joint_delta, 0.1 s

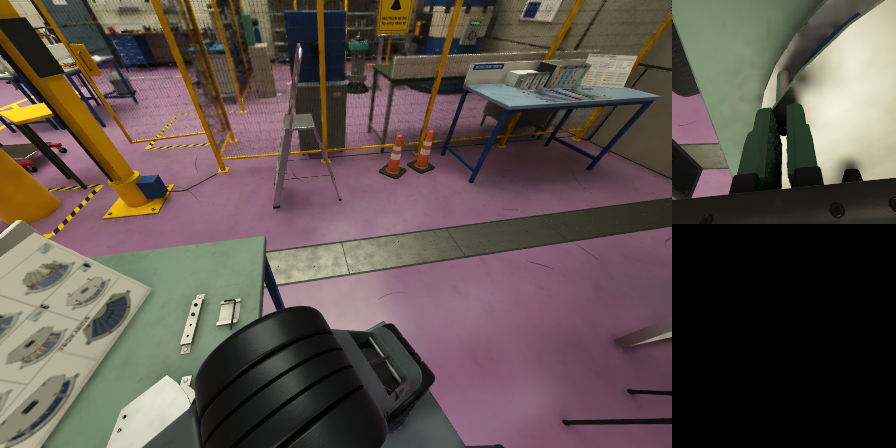R joints -96 22 109 0 49 -75, 14 426 104, 0 0 -100, 15 99 0, 9. Torso joints 494. Base. Camera 12 130 675, 63 -32 -71, -45 -89 0

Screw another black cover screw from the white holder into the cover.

R500500502500496560515 B500500500
